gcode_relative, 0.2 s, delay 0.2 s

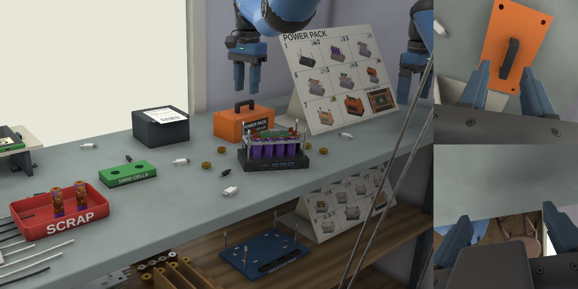R 351 -443 103, 0 0 -100, 0 -100 0, 94. L 615 -65 132, 0 0 -100, 98 18 0, 40. Base. Camera -272 706 417, 75 -56 -36, -60 -80 0

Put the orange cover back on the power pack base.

T2 G91 G1 X0.5 Y1.9 Z0.6
